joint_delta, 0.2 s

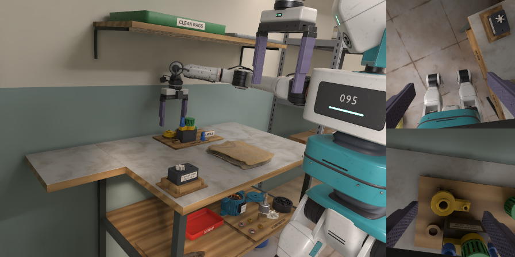R joints 84 88 -80 57 -92 93 -135, 329 -723 85, 0 0 -100, -97 -24 0, 114. L joints 140 -1 -100 68 140 -100 69, 369 -51 371, 0 0 -100, 0 -100 0, 128. Torso joints 302. Base. Camera 862 453 431, -47 -84 -27, -88 46 9

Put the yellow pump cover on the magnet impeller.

R481512490500536466489500 L500499500500500500500500 B500500500
